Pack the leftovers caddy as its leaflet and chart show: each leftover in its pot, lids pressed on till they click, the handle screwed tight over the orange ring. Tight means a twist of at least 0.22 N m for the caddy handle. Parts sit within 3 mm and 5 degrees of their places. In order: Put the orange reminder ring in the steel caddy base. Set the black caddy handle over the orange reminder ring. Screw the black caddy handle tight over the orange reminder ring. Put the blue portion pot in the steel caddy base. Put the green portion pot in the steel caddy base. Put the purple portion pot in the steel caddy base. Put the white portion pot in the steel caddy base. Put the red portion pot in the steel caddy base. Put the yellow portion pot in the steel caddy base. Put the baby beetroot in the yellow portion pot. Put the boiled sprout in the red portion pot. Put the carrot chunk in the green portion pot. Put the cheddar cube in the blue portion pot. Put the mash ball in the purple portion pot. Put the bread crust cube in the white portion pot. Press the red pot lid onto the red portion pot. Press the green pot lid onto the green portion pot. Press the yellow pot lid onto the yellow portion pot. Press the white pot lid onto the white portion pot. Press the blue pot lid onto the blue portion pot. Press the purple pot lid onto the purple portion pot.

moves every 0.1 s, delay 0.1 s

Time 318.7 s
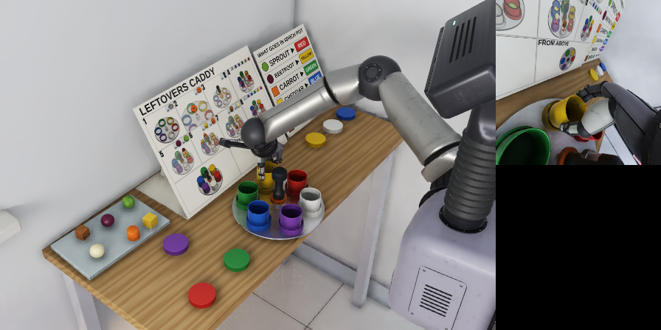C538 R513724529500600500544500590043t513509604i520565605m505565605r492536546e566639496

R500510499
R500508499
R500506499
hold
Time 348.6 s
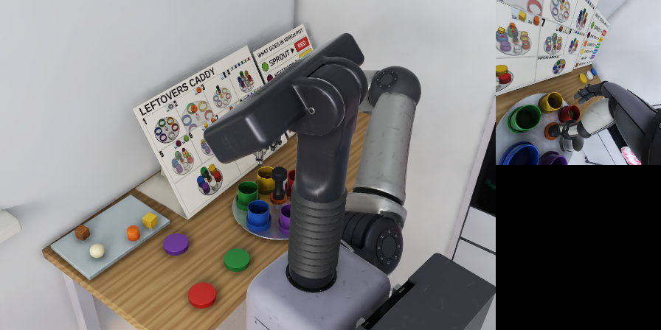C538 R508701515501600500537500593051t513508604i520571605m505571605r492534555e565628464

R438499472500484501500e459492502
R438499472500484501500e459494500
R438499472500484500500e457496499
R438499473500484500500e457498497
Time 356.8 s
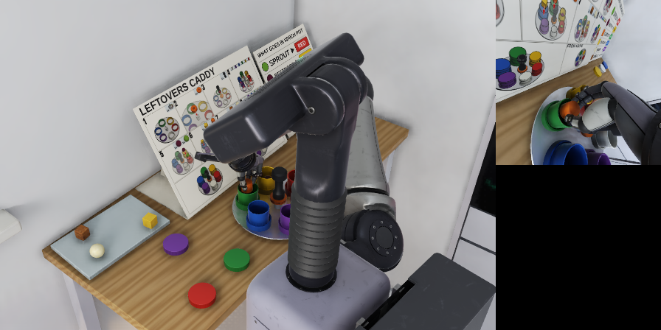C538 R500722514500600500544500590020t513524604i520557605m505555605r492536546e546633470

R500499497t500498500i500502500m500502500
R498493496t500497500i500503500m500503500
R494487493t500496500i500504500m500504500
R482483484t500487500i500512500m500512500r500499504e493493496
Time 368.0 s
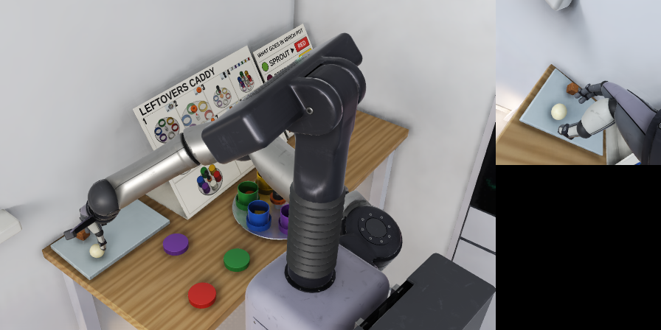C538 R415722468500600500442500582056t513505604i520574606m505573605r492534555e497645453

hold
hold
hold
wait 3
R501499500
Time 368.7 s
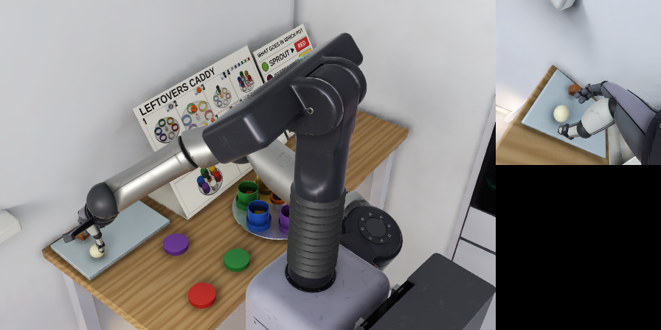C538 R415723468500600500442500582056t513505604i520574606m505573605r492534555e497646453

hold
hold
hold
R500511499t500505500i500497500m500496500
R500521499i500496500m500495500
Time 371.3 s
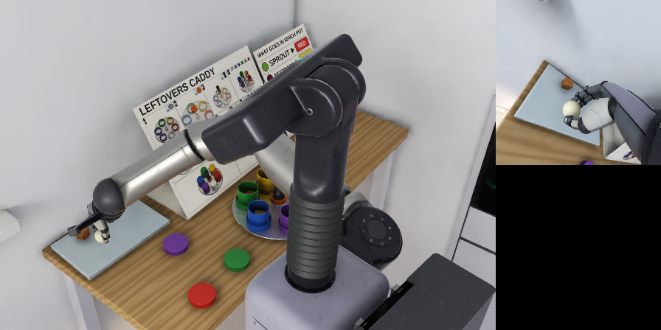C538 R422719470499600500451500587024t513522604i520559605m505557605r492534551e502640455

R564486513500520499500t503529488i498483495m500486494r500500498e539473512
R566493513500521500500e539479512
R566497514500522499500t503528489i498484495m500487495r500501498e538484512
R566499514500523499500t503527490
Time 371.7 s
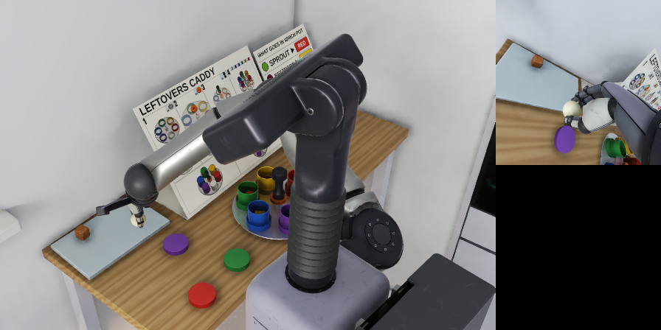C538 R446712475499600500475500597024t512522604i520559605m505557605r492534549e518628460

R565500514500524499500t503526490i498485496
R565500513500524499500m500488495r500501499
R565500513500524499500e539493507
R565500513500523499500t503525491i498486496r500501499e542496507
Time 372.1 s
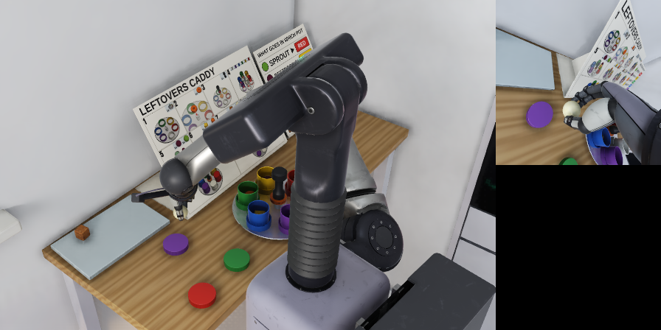C538 R466712480500600500499500600024t512522604i521559605m505557605r492535548e528625462

R565500514500523500500r500501499e544498506
R565500514500523499500t503524491m500489496e545498504
R566499514500522499500e547500502
R566500514500521499500e549503500
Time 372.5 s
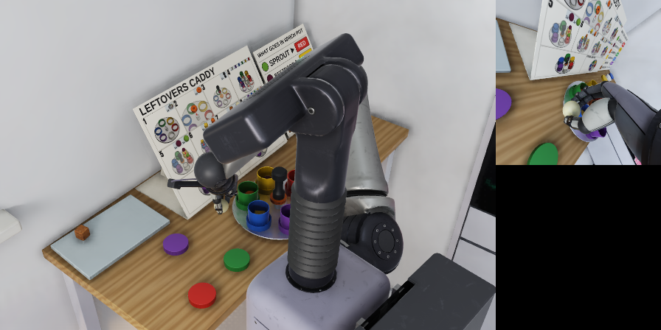C538 R488712485499600500526500596024t512522604i521559605m505557605r492536547e543624464

R566501514500520499500e552506498
R565504513500518499500
R562508513500516499500
R550517509500512499500
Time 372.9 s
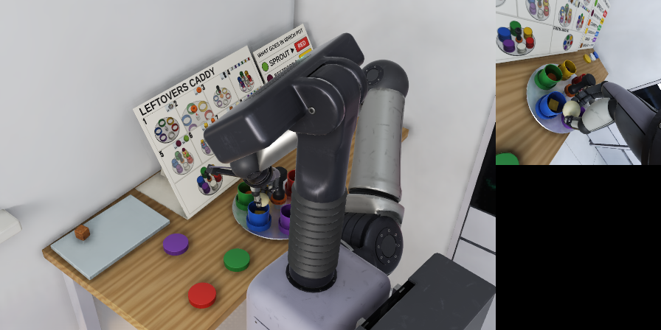C538 R511713490500600500549500587024t512522604i521559605m506558605r492536547e561625463

R535524506500508499500
R518522503e507512505
R507515501
R501507500
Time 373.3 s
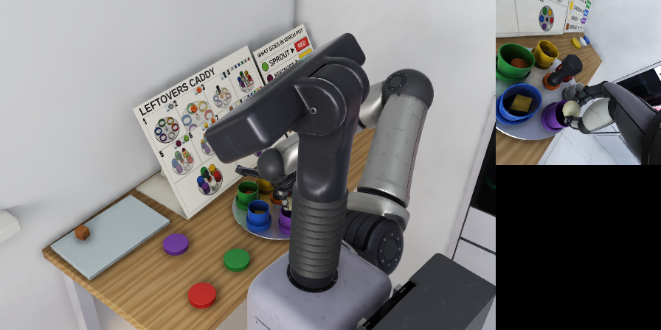C538 R525720493500600499558500581024t512522604i521559605m506558605r492536547e570629463

hold
R499500500501500500500
hold
hold
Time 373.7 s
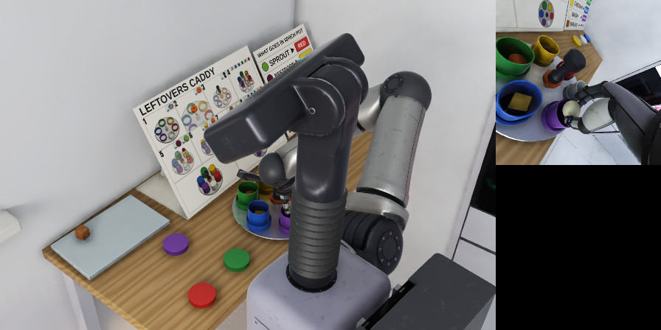C538 R526721493500600500559500581024t512522604i521559605m506558605r492536547e570631464

R500499499
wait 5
R498500499
hold
Rt504524492m499489496
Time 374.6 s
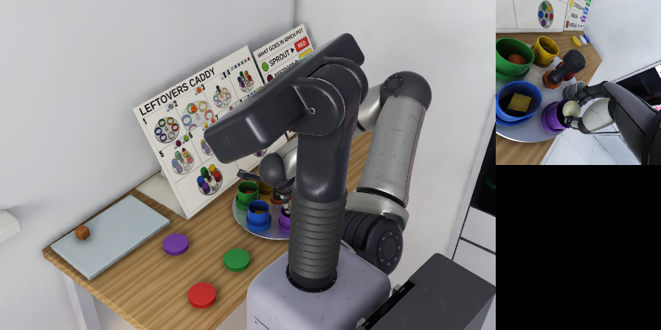C538 R526721493500600500559500581024t512522604i521559605m506558605r492536547e570631464

hold
hold
R500500498t501513497i499493498m500495498
R500500497t499500500i501500500m501500500
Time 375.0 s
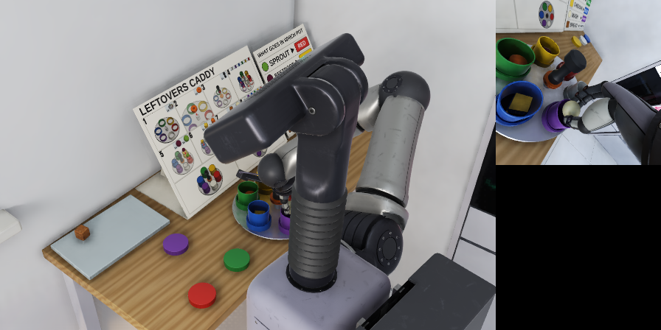C538 R526722493500600500559500581024t513521604i521559605m505557605r492536547e570631464

R500500497t499499500i500502500m500502500
R499499497t500498499i500503500m500503500
R494495498500499500500t500497499i499504500m500504500
R486491498500498500500t500492500i500507500m500507500r500499502
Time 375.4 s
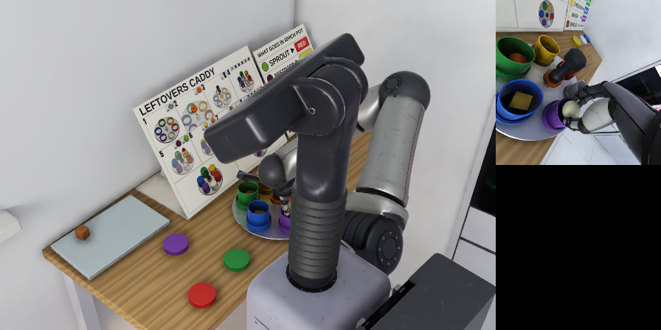C538 R526722492500600500559500581030t513519604i521561605m505560605r492536547e569630464

R468490498500493500500i499505500r500498505
R451493497500489500500r500498506
R438496496500484500500t500499500r500499505
R433499495500482500500r500500504e449498507
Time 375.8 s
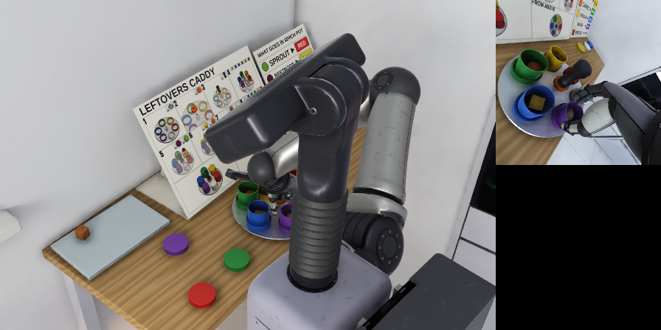C538 R514719492500600500551499586043t512512604i520567605m505566605r492534552e558628466

R431499494500480500500e451501505
R432500494500478500500r500500502
R432499494500477501500
R433499494500476501500
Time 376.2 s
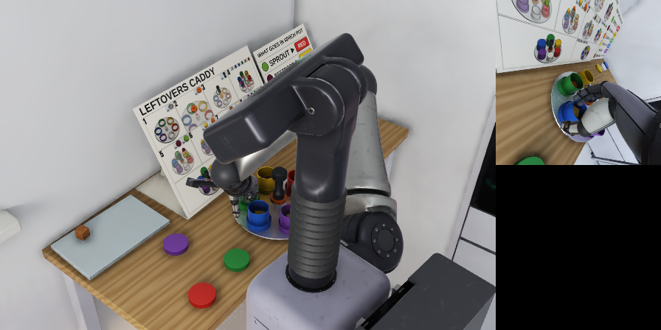C538 R490719490501600500529499596042t512512604i520567605m505566605r492534555e540628467

R435499495500476501500
R436499495500476501500
R437499496500476501500e467511497
R436499496500476500500e468513496
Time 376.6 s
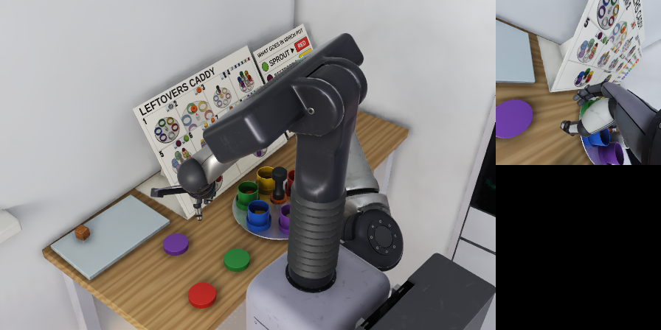C538 R470719488500600500504500600042t512512604i520567605m505566605r492534555e530630465

R436499496500477500500e468516496
R435499496500477501500
R434498496500477501500
R433498496501477501500
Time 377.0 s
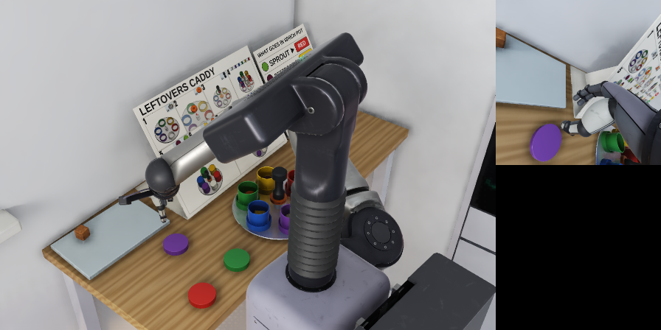C538 R448719487501600499476501597042t512512604i520567605m505566605r492534555e518635464

R432498496501478501500
R432499496501480501500
R432500496501482501500
R435502497501485501500
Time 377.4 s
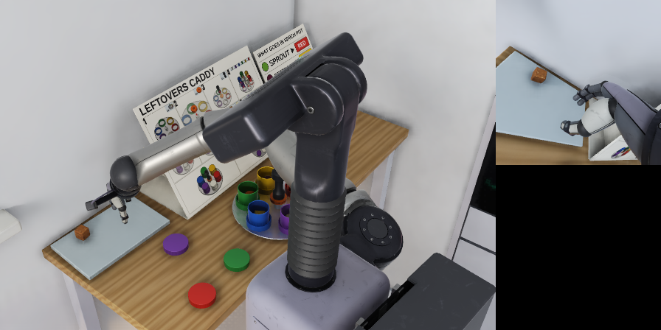C538 R424719485501600499452501588042t512512604i520567605m505566605r492534555e505644459

R448507497501490501500
R464511498
R482511500501498501500
R493508501
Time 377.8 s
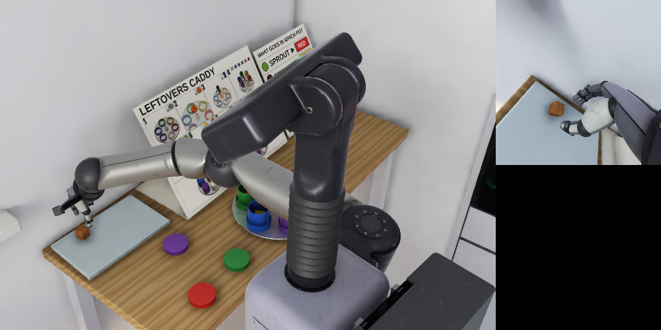C538 R405722484501600499440501580042t512512604i520567605m505566605r492534555e491659449

R499504501
hold
hold
hold
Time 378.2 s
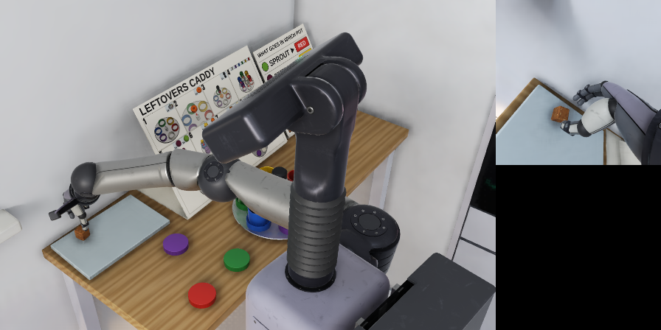C538 R403724484500600500440500580042t512512604i520567605m505566605r492534555e489663447

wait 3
R502498499
hold
hold
R501499500
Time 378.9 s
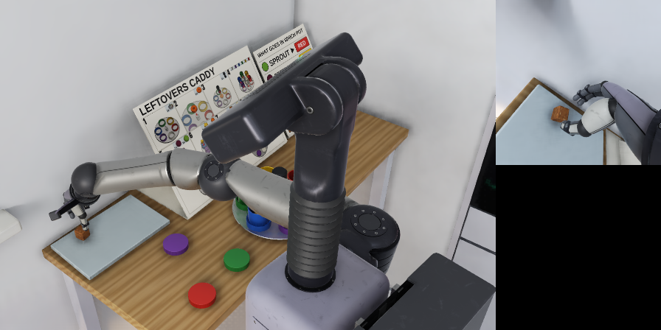C538 R403724484500600500439500580042t512512604i520567605m505566605r492534555e489662448

hold
hold
R501508498t500503500i500497500m500497500
R501516497t501509499i500496499m500496499r500500499
R500519497t500502500i500497500m500498500r500499500
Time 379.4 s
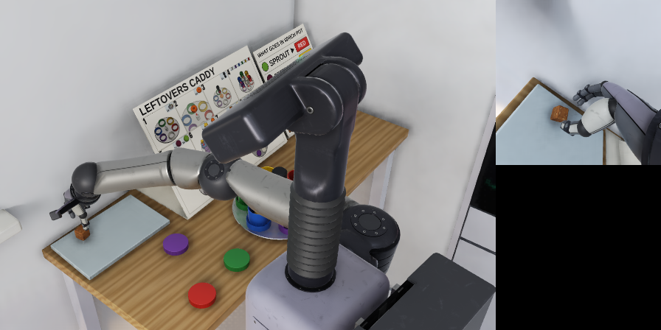C538 R403725484500600500440500580040t513513604i520566605m505565605r492534555e489664447

R500515498t501510499i500495500m500495499r500500499
R500508499t500498500i500500501m500500501r500500501
Ri500501500m500501500
Rt499495501
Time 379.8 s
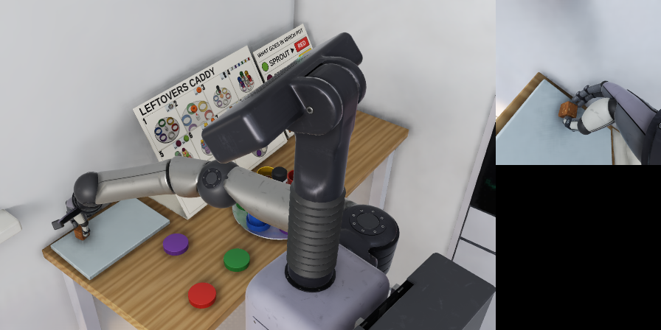C538 R403730484500600500440500580029t513520604i520562605m505561605r492534555e489666447

Rm500501500
hold
Rt500505500i500496500m500496500
Rt500506500i500495500m500495500
R500500499t500506500i500495500m500495500
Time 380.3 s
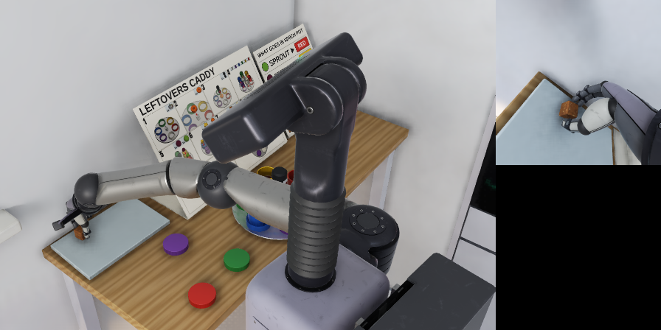C538 R403731484500600500440500580030t513519605i520561605m505561605r492534556e488667446

Rt500505500i500495500m500495500
Rt500504500i500495500m500495500
Rt501511497i499494499m500495498r500500499
R501498499t502523492i499490497m500491496r500500497
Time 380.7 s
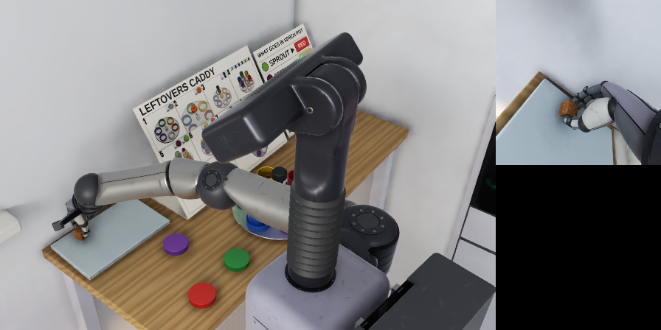C538 R403731484500600500440500580021t513523605i520557606m505555605r492534556e488667446

R501490499500501500500t503528488i498487495m499489495
R502478500500502500500t503525489i498485494m499491496e503487506
R505461500500505500500t503524490i497481494m500491497r500500498e507474509
R509448500500508500500t503524490i497479493r500500498e510464510
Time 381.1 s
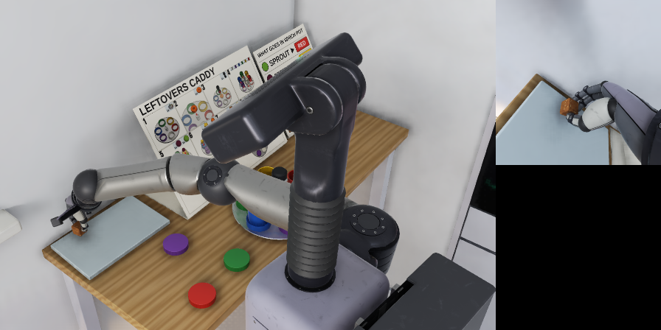C538 R404725484500600500441500581015t513528603i521559605m504551603r492534553e489663448

R517439500500511500500t503524489i497478493m500492497r500500498e516454512
R525440500500513500500t503523490i497482494m500493497r500500498
R537447501500514500500t503518493i497485496m500496498r500500498
R548456502500515500500t503513496i497488497m500499500r500500498
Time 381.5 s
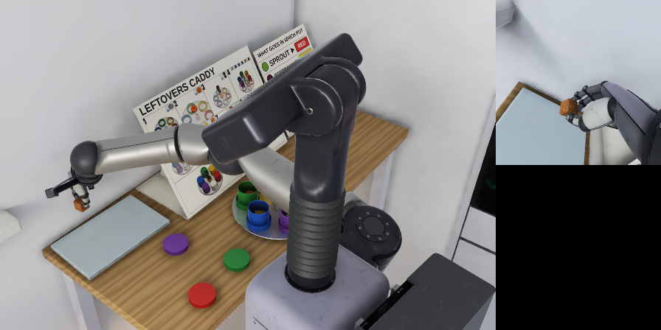C538 R411705485499600500454499589014t512528603i522558605m505550603r492534550e497646452

R557470503500516499500t503509498i497489498m500501501r500501498
R563481503499517499500t502506499i497490498m501502501r500501498e545462516
R566491503499518499500t502504499i497492498m501503501e546470515
R567496503499518499500t501503499i498493498m501504501r500501499e546475513
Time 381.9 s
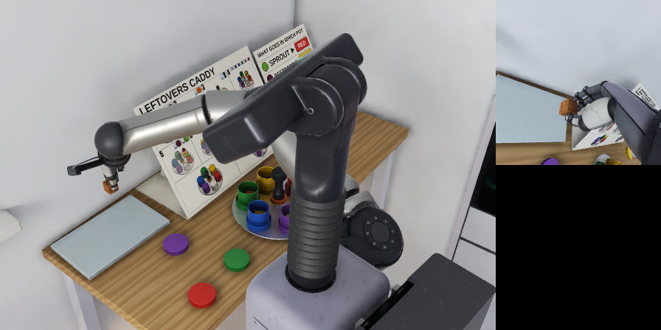C538 R429697486499600500470500595017t513526604i521558606m505551604r492535548e508634456

R568499503500519499500t501502500i499494499r500501501e544479510
R567500503500519499500t501505499m500501500r500500502
R567500504500520499500t501509498i499491498m500498500
R567500505499520499500t501513496i498490497m500496499r499500500
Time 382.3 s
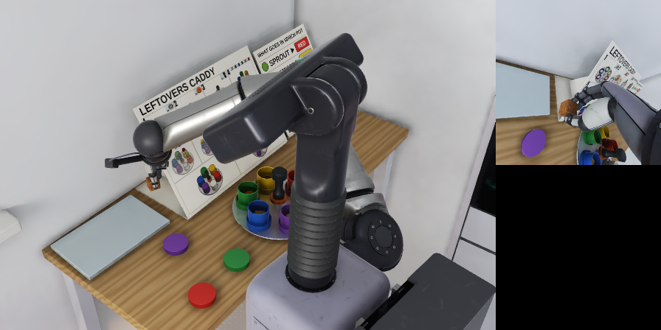C538 R455696487499600501494499600019t513524605i520557606m505554605r492535549e527624461

R567500506499520499500t501511497i498491497m500497499r500501498e545492505
R567501508500520499500t502509498i499492498e546496505
R566501510500520499500t502508498i499493498m500499500e547499504
R566501512500520499500e547501502
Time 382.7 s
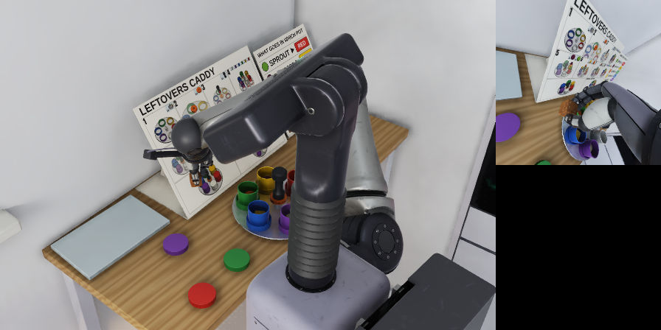C538 R478696490499600500518500598018t513524605i520557606m505553605r492536547e544622462

R565500513499520499500e548504501
R565500515500519499500t501508498e549507499
R564500517500518499500e550510498
R564500518500518499500m501500500e550514496
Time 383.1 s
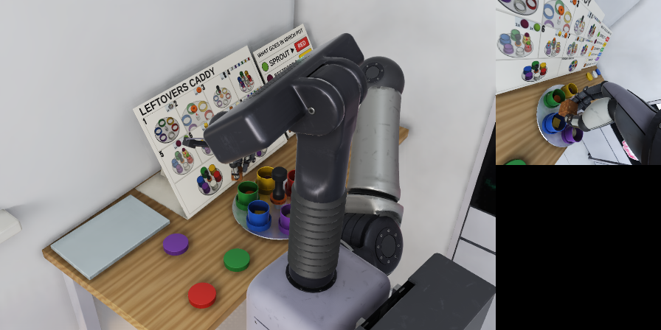C538 R501696496499600500540500592018t513524605i520557605m505553605r492536547e561624462

R564502519500518499500t501507499r500500501e549518495
R562505519500517499500
R554510516500514499500r500499501
R544514513500511499500t501506498i499494499m499501500r500499501e535532499
